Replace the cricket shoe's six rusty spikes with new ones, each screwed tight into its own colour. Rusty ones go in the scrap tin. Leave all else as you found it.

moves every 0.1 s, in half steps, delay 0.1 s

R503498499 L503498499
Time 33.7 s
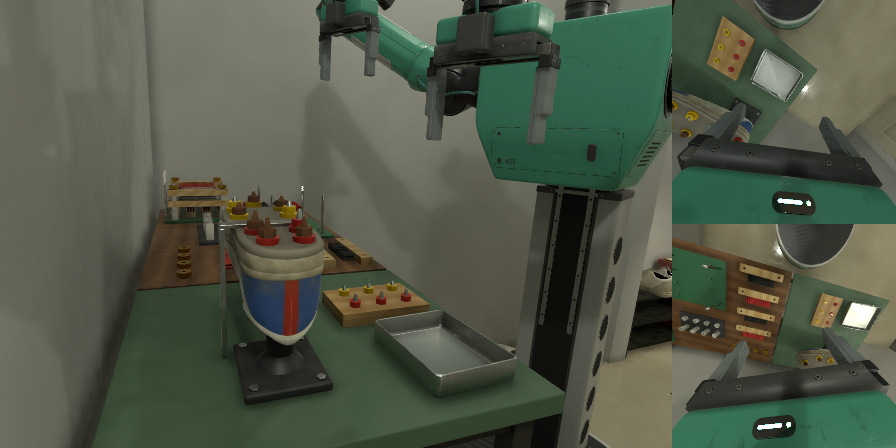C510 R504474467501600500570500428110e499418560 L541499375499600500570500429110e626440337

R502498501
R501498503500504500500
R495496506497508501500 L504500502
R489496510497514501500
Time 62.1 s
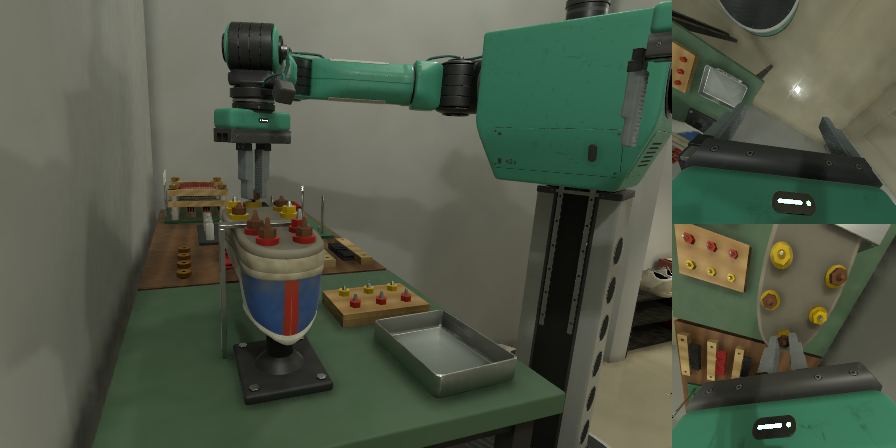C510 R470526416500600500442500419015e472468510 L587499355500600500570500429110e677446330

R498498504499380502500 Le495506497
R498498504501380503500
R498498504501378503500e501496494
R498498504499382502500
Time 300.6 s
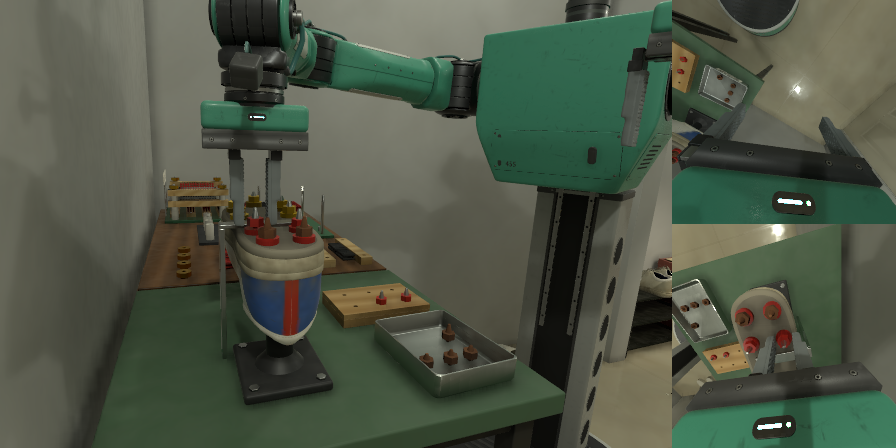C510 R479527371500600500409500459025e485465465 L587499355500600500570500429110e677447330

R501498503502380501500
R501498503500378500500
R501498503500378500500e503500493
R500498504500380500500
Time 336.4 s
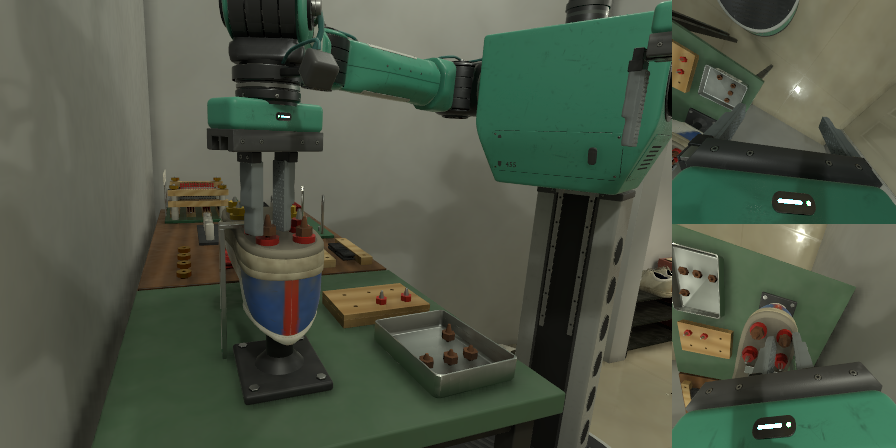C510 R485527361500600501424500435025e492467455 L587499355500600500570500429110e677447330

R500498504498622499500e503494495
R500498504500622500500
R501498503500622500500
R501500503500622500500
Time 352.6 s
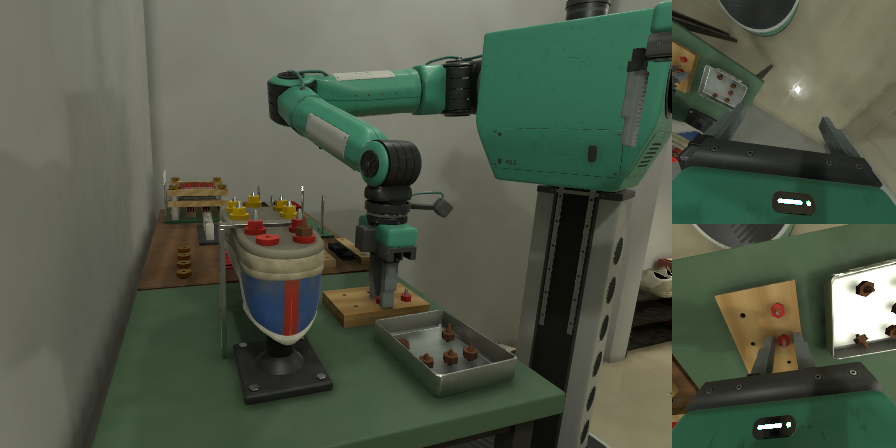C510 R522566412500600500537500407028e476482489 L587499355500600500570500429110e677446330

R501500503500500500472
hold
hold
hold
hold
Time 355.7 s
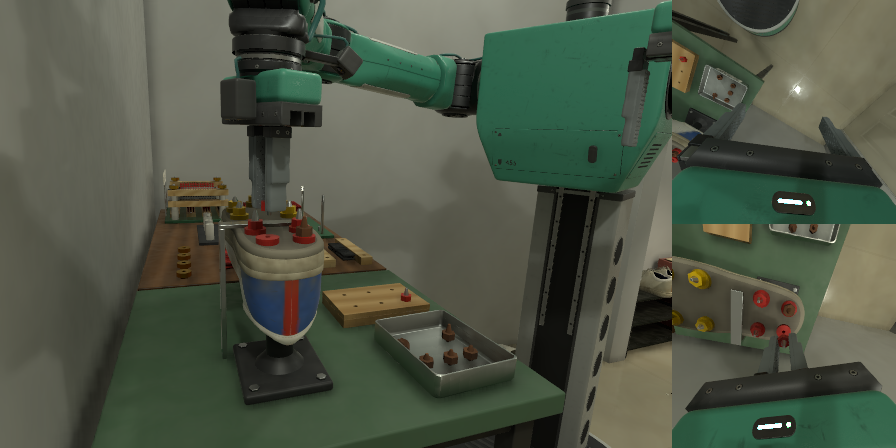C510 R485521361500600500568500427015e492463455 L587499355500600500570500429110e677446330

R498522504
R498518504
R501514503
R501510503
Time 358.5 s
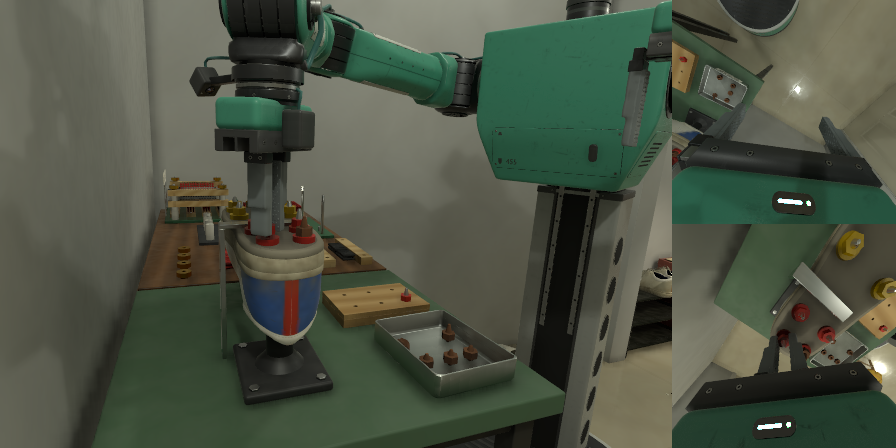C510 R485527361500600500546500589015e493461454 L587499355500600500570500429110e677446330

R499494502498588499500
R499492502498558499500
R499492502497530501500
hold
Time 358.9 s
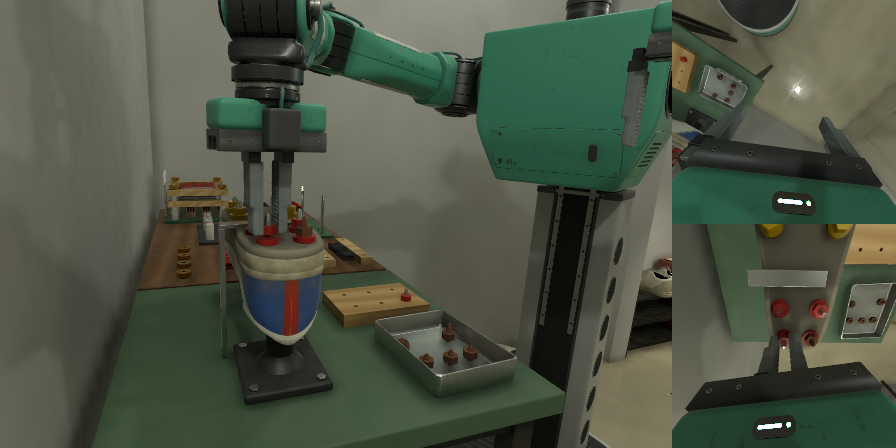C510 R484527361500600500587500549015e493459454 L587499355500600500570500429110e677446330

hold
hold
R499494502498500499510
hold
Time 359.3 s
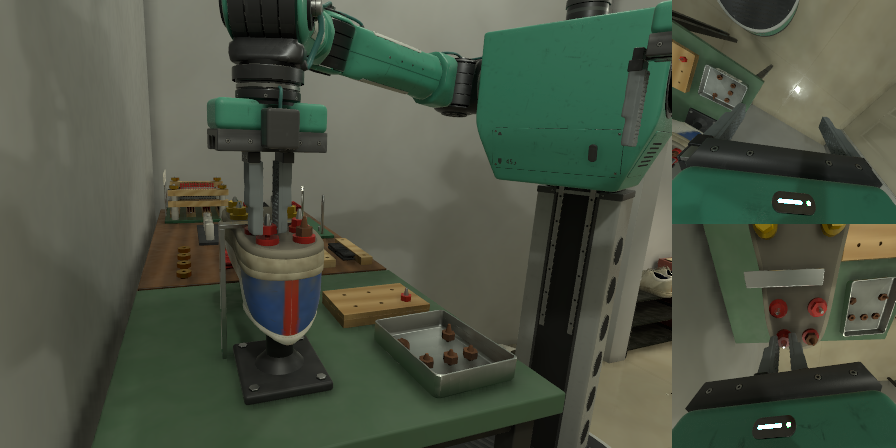C510 R484527361500600500588500548019e493459454 L587499355500600500570500429110e677446330

R500498504
hold
hold
hold
hold
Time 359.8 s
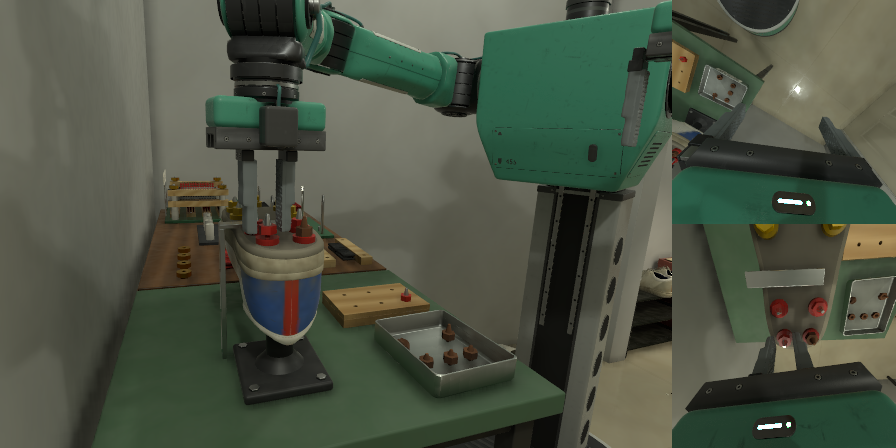C510 R484526361500600500588500548025e493459455 L587499355500600500570500429110e677446330

hold
R501498503499450502500
R501498503499400502500
R500498504501380503500
R500498504501380503500
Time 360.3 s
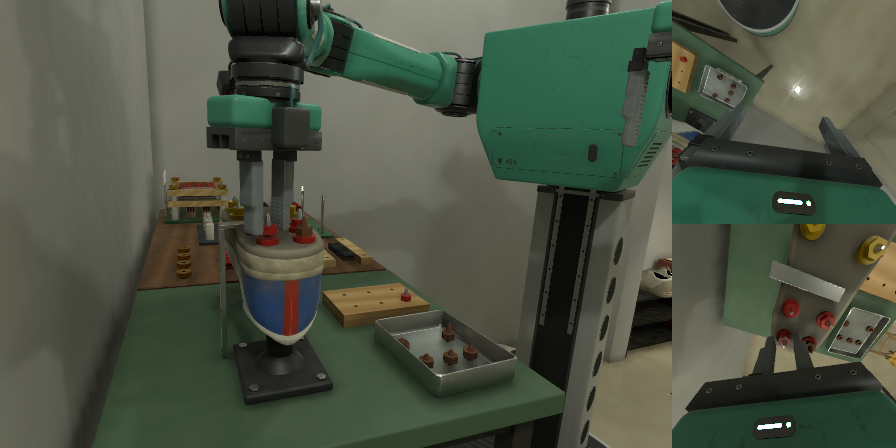C510 R484526361500600500557500582025e493460455 L587499355500600500570500429110e677446330

R501498503500380500500
R501498503500378500500
R501498503499378502500
R500498504499380502500
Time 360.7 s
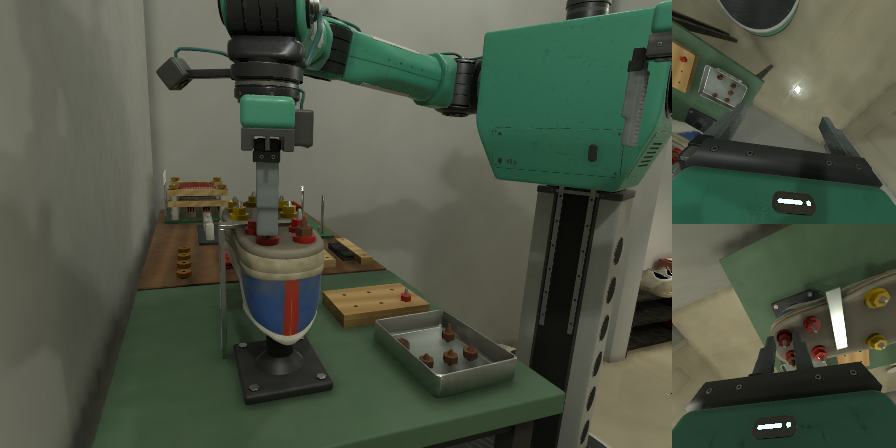C510 R484526361500600500471500596025e492462455 L587499355500600500570500429110e677446330

R500498504499380502500
R500498504499378502500
R501498503501378503500
R501498503501378503500
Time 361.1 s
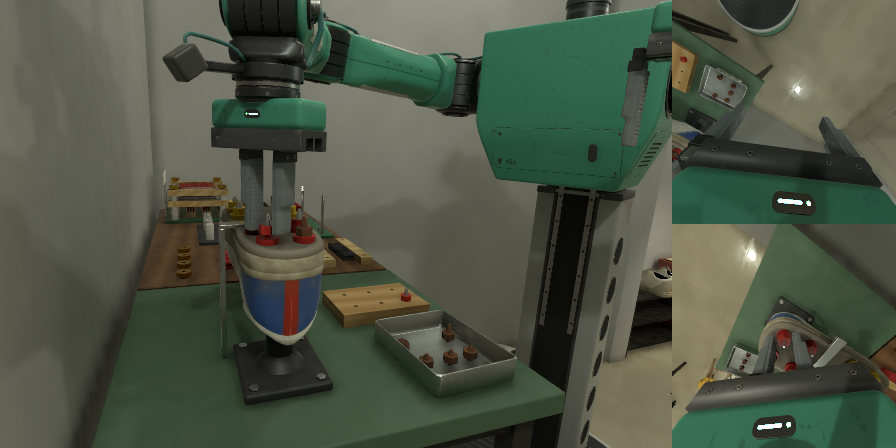C510 R484526361500600499407500537025e492463455 L587499355500600500570500429110e677446330

R501498503500380500500
R500498504500380500500
R500500504499380502500
R500500504499378502500e503500493
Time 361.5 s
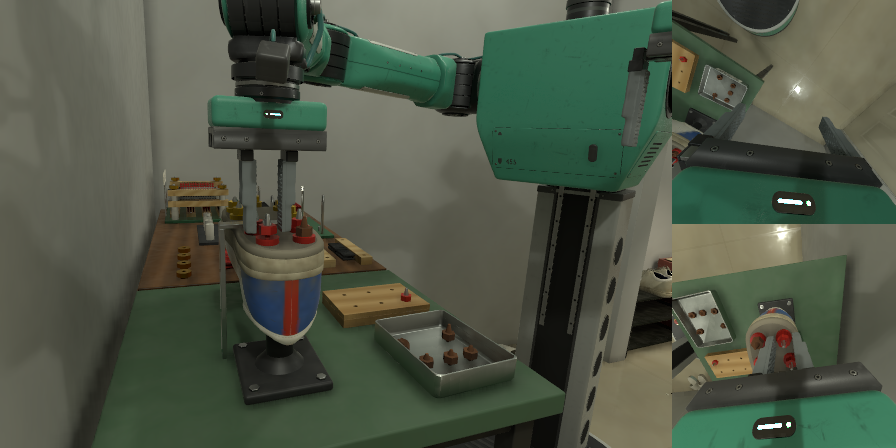C510 R484526361500600500413500451025e492465455 L587499355500600500570500429110e677446330

R501498503502378501500
R501496503501378503500
R501498503499380502500
R498498504500380500500
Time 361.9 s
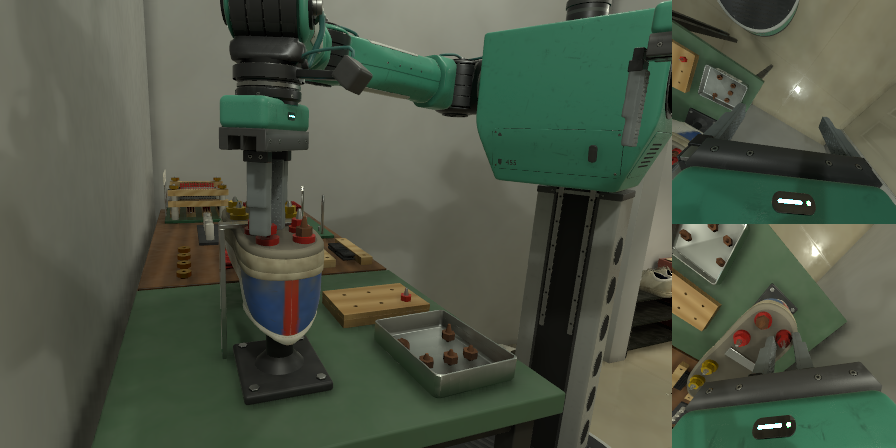C510 R485526361499600500484499401025e492465455 L587499355500600500570500429110e677446330

R498498504502378501500
R501498503501380503500
R503498504499394502500
R501498503500416500500
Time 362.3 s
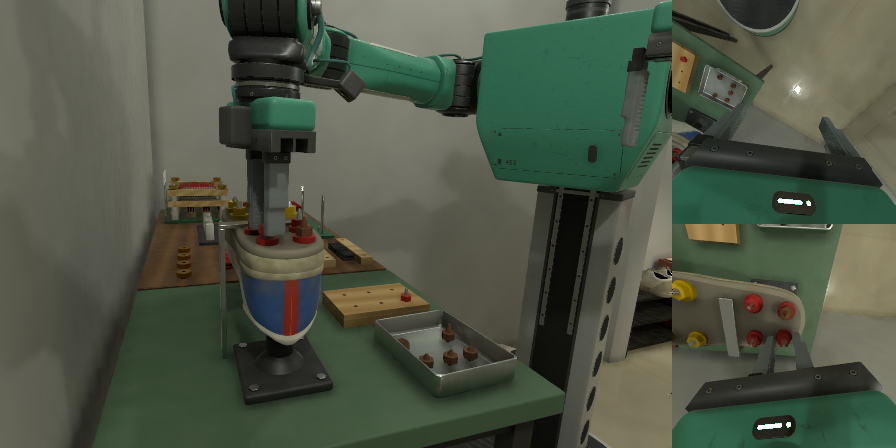C510 R484526361499600500566500425025e492466455 L587499355500600500570500429110e677446330

R500498504500452500500
R501498503500482500475
hold
hold
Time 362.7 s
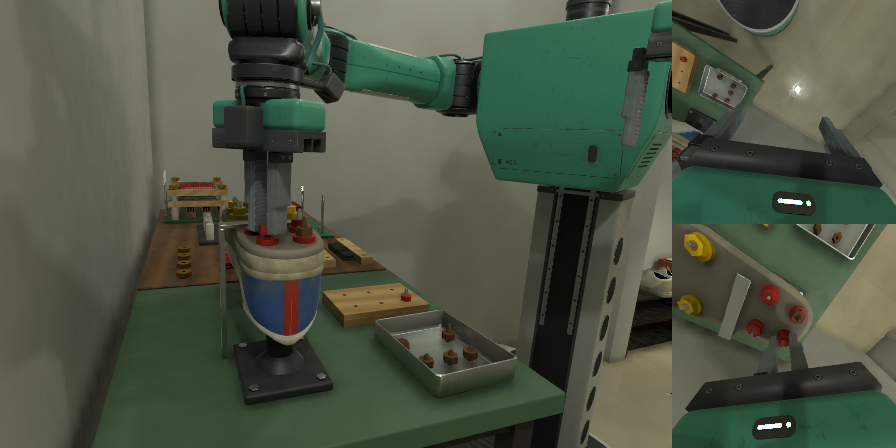C510 R484526361500600500586500448015e492466455 L587499355500600500570500429110e677446330

hold
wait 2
R501498503500550500500
R501498503498600499500
R501498503498620499500
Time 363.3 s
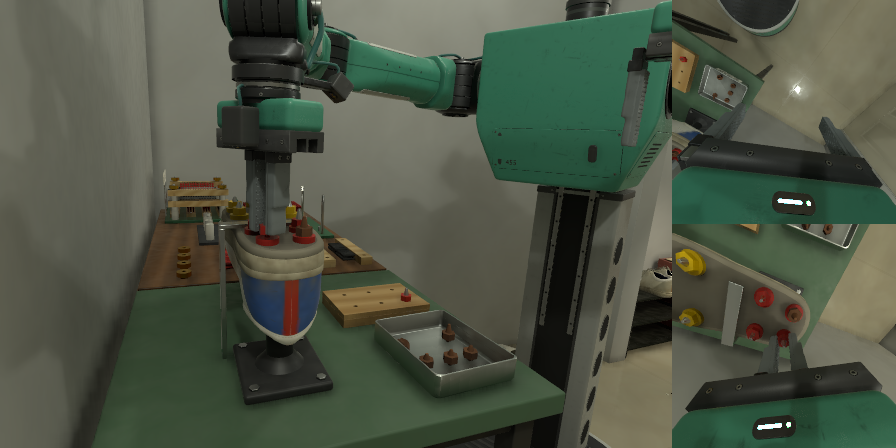C510 R484526361500600500570500429015e492466455 L587499355500600500570500429110e677446330

R501498503499622497500
R501498503499620497500
R501498503499622497500
R501498503498620499500e504496497
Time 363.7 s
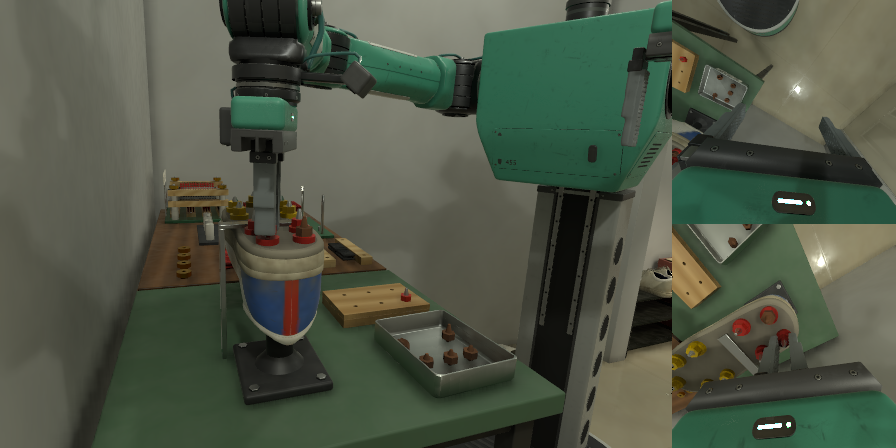C510 R484526361500600500489500401015e492466455 L587499355500600500570500429110e677446330

R501498503498622499500
R501498503498622499500
R501498503498620499500
R499498502496620498500
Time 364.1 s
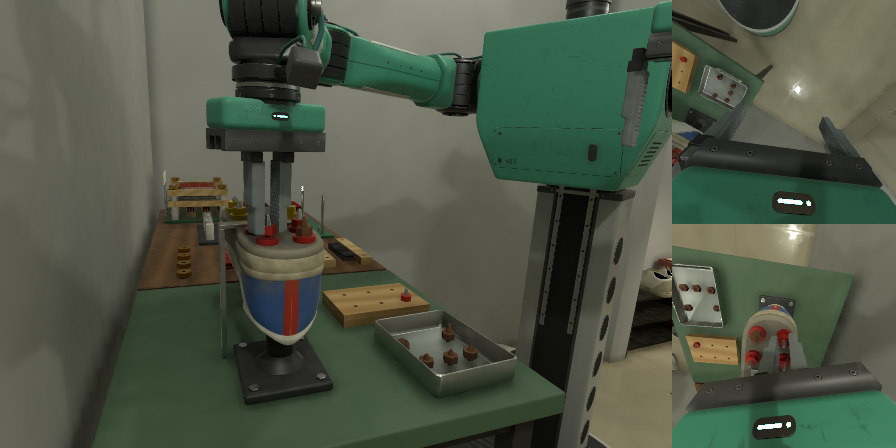C510 R484527361500600501415500447015e492465455 L587499355500600500570500429110e677446330

R499498502496622498500
R499498502498622499500e505492494
R499498502498622499500
R499498502498620499500
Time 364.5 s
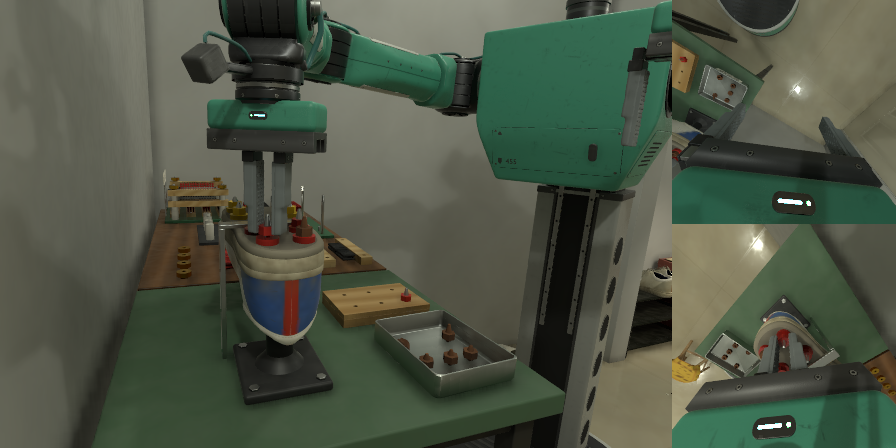C510 R484527361500600500406500533015e492463455 L587499355500600500570500429110e677446330

R499498502498622499500
R499498502498622499500
R499498502498622499500
R499498502498620499500
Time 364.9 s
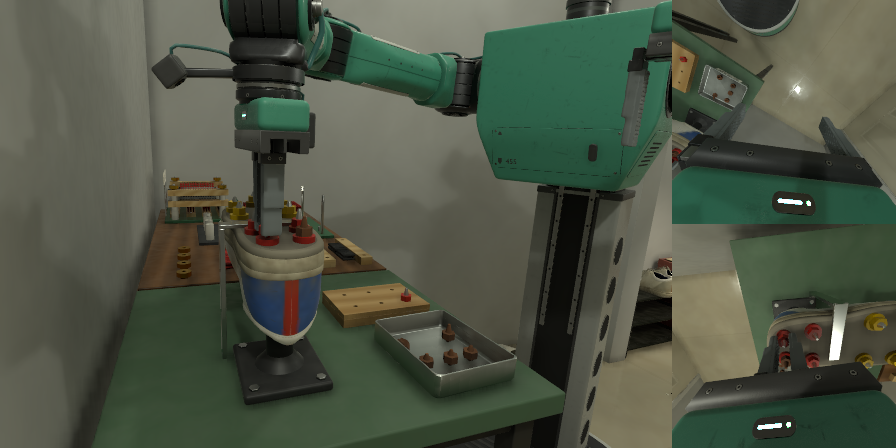C510 R484527361500600500467500594015e492462455 L587499355500600500570500429110e677446330

R499498502498620499500
R499498502496620498500
R499498502496620498500
R499498502498606499500
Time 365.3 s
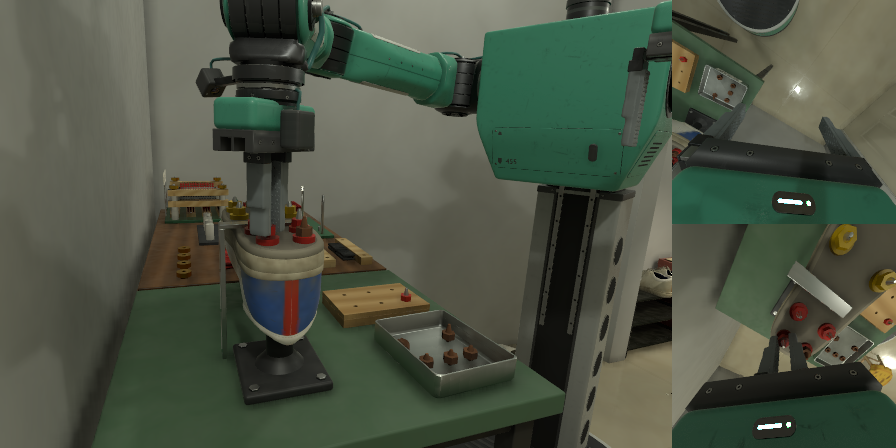C510 R484527361500600500553500585015e493461455 L587499355500600500570500429110e677446330

R499498502498584499510
R499498502498550499500
hold
hold
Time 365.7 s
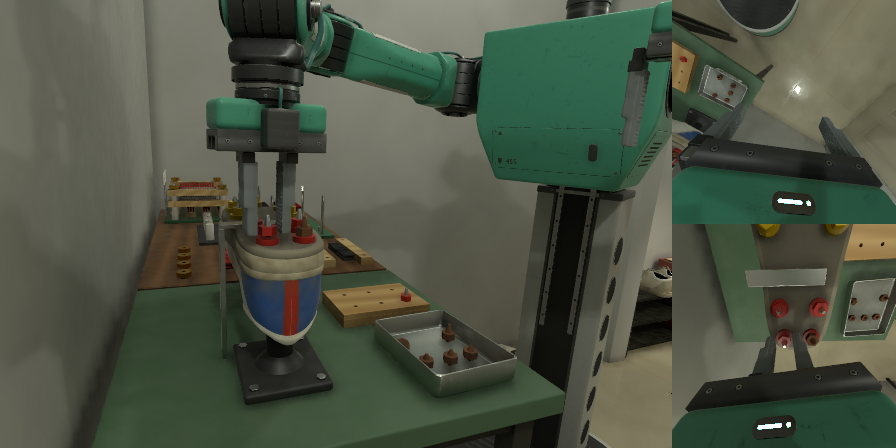C510 R484527361500600500588500548025e493460455 L587499355500600500570500429110e677446330

R502496505500500500500
hold
hold
hold
R501500503500450500500
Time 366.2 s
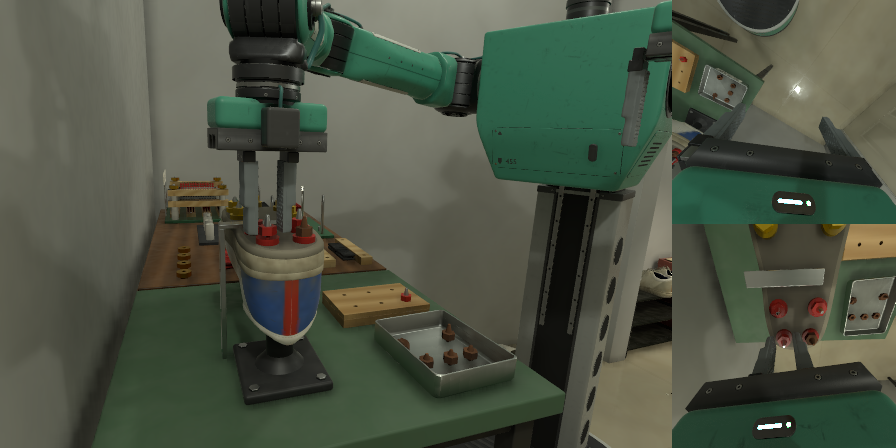C510 R484527361500600500588500548025e493460455 L587499355500600500570500429110e677446330

R501498503500400500500
R500498504499382502500
R498498504499380502500
R501500503499378502500
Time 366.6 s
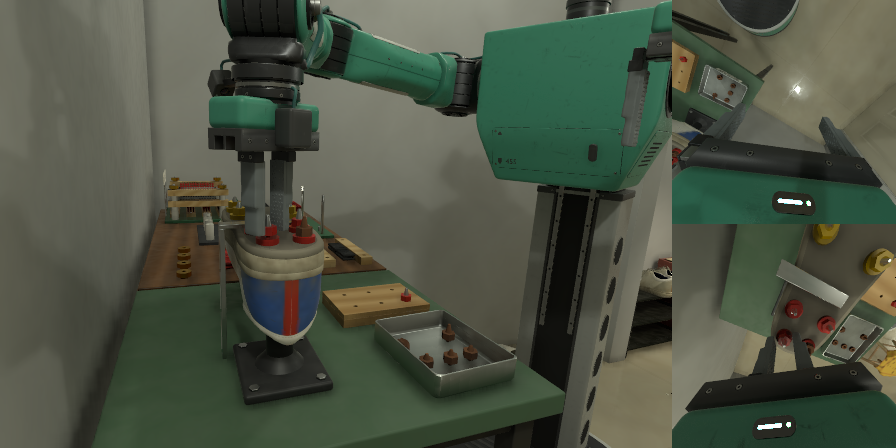C510 R484527361500600500548500588025e492461455 L587499355500600500570500429110e677446330

R501498503499378502500
R500498504501378503500e504504495
R500498504501380503500
R501498503499380502500
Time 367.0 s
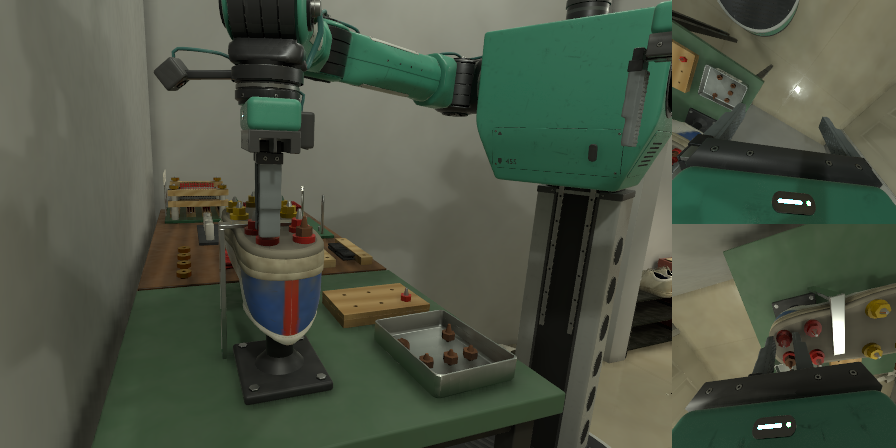C510 R484527361500600500461500592025e492462455 L587499355500600500570500429110e677446330

R500498504500380500500
R500498504502378501500
R501498503499378502500
R501498503499380502500
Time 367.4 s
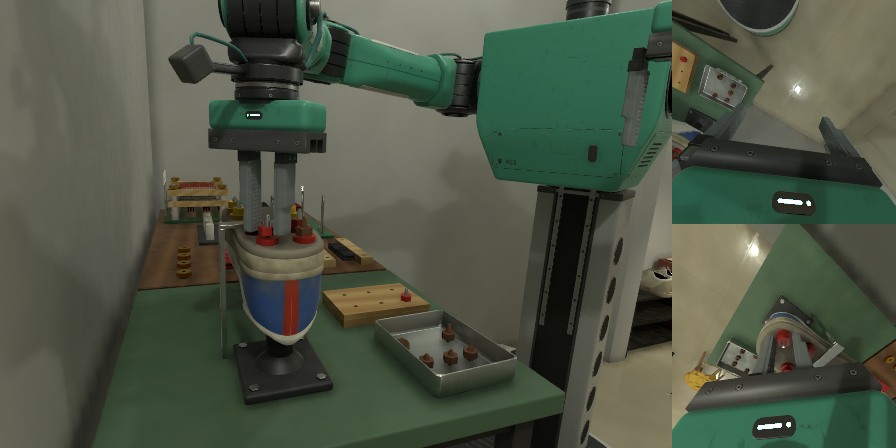C510 R484527361500600500404500526025e492464455 L587499355500600500570500429110e677446330

R498498504499380502500
R501498503500380500500
R501498503502378501500
R501498503501378503500
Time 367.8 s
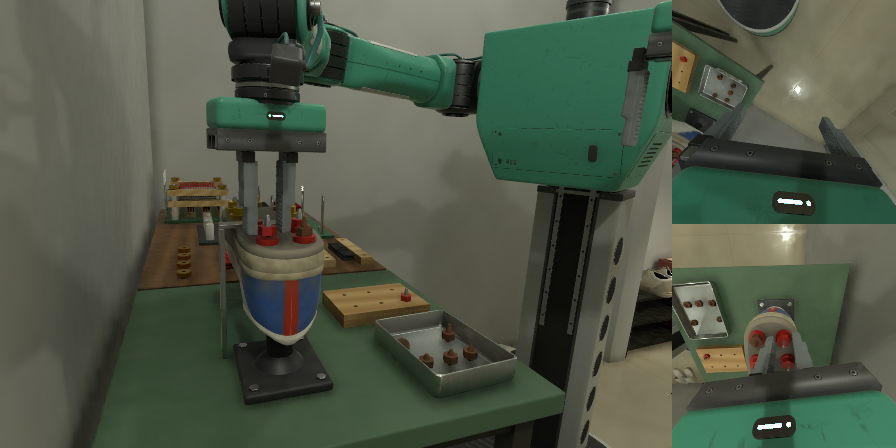C510 R484527361500600499419500442025e492465455 L587499355500600500570500429110e677446330

R501498503499378502500
R500498504500380500500
R500498504500380500500
R501498503499378502500
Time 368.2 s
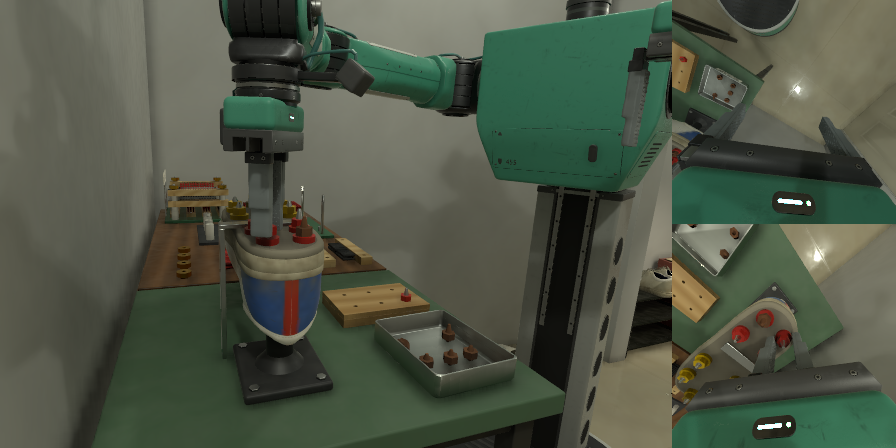C510 R484527361500600500495500400025e492466455 L587499355500600500570500429110e677446330

R501498503499380502500
R500498504501394503500e505496494
R500498504501416503500
R501498503500452500500
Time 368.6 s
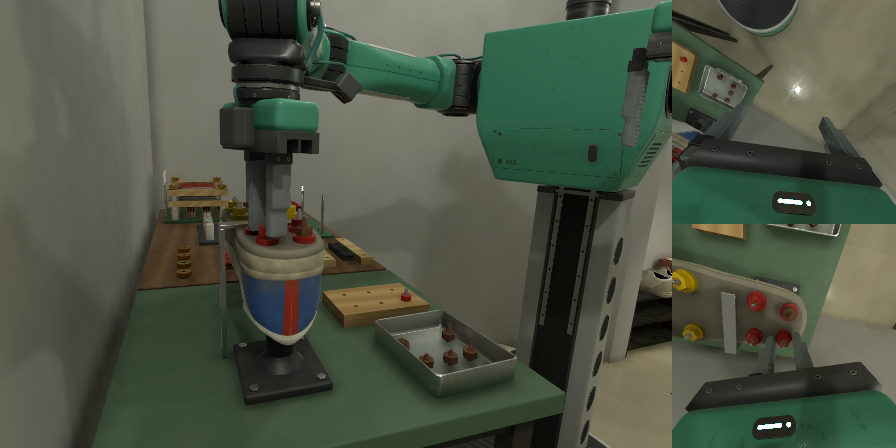C510 R484527361500600500572500431025e492466455 L587499355500600500570500429110e677446330

R501498503500484500475
R500498504500498500500
hold
hold
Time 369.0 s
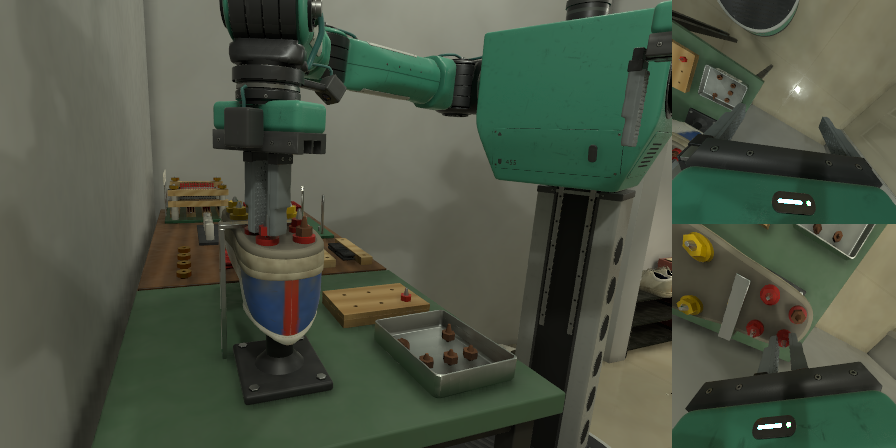C510 R484527361500600500585500448015e492466455 L587499355500600500570500429110e677446330

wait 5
R500496504
hold
hold
R500496504500550500500
R500496504499600497500
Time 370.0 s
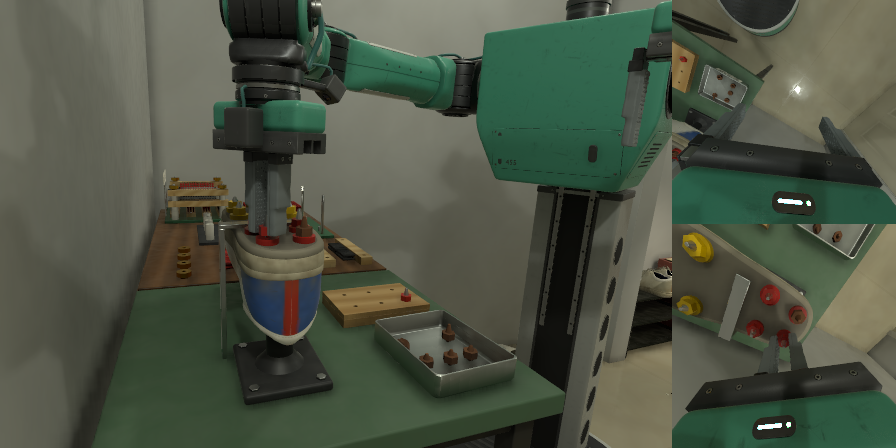C510 R484527361500600500585500448015e492466455 L587499355500600500570500429110e677446330

R500496504499618497500
R500496504499620497500
R500496504498622499500
R500496504498622499500
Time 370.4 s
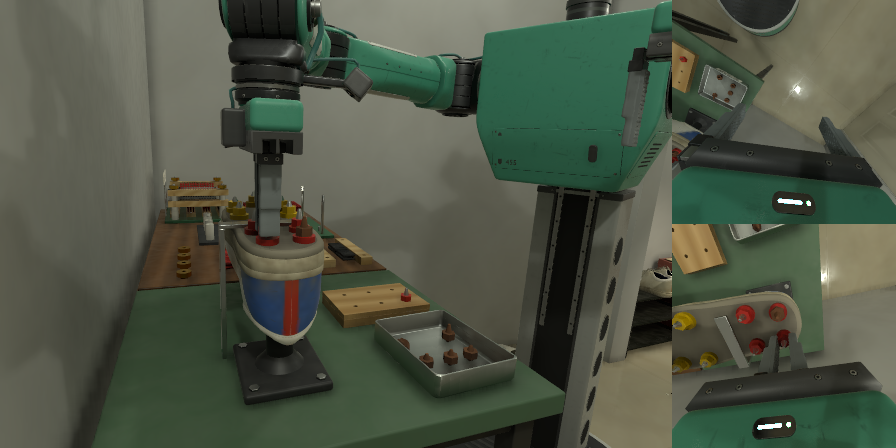C510 R484527361500600500522500402015e492466455 L587499355500600500570500429110e677446330

R500496504499620497500
R500496504498620499500
R500496504498622499500
R500496504498622499500
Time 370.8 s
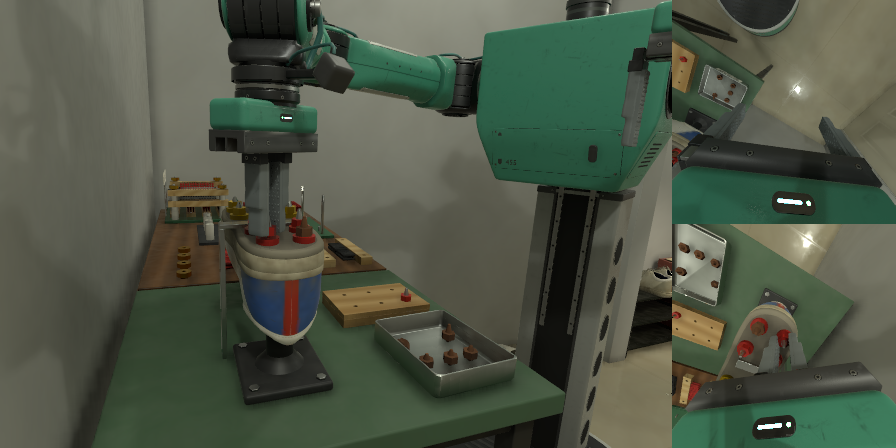C510 R484527361500600500437500422015e492465455 L587499355500600500570500429110e677446330

R500496504498620499500
R498496504498622499500
R498496504499622497500
R498496504499622497500e506492492
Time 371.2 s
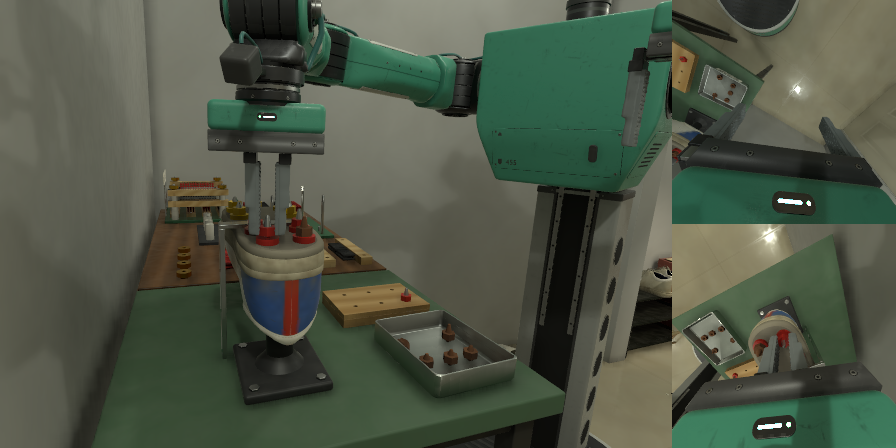C510 R484527361500600500400500500015e492464455 L587499355500600500570500429110e677446330

R498496504498622499500
R498496504500620500500
R498496504500622500500
R498496504498620499500
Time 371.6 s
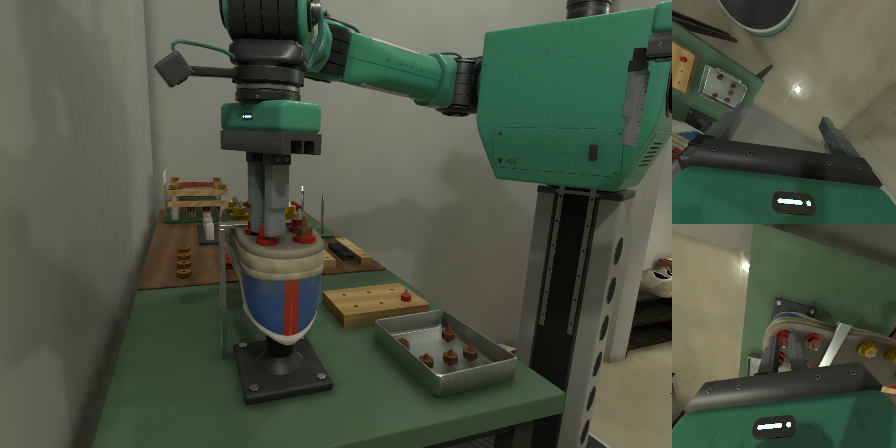C510 R484527361500600500438500578015e492463455 L587499355500600500570500429110e677446330

R498496504498622499500
R498496504499622497500
R498496504499622497500
R498496504498618499500
